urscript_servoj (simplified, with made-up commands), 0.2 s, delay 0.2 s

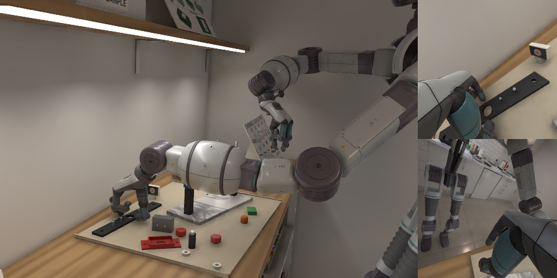R joints 104 39 -105 113 122 -61 -74, 476 -17 1032, 0 0 -100, -69 72 0, 17, tips 22 32 153, 23 84 154, 9 54 92. L joints 52 31 -23 60 43 -57 -9, 871 414 831, 0 0 -100, -99 17 0, 31, tips 24 -23 134, 24 -94 136, 8 -55 93. Torso joints 544. Base. Camera 303 1468 1327, 28 -94 -19, -95 -30 5
right: servoj([1.8178, 0.6843, -1.8335, 1.9685, 2.1272, -1.0730, -1.2841])
right: rq_move(218)
right: set_thumb([0.022, 0.032, 0.153])
right: set_index([0.023, 0.084, 0.154])
right: set_middle([0.009, 0.054, 0.092])
left: servoj([0.9127, 0.5422, -0.3977, 1.0533, 0.7560, -0.9866, -0.1628])
left: rq_move(189)
left: set_thumb([0.024, -0.023, 0.134])
left: set_index([0.024, -0.094, 0.136])
left: set_middle([0.008, -0.055, 0.093])
set_torso([0.544])
set_base([0.000, 0.000, 0.0000])

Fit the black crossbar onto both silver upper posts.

right: servoj([1.8176, 0.6836, -1.8332, 1.9671, 2.1278, -1.0736, -1.2846])
right: rq_move(219)
right: set_index([0.023, 0.085, 0.154])
left: servoj([0.9104, 0.5394, -0.3979, 1.0471, 0.7550, -0.9787, -0.1655])
left: set_thumb([0.024, -0.024, 0.134])
left: set_index([0.025, -0.093, 0.136])
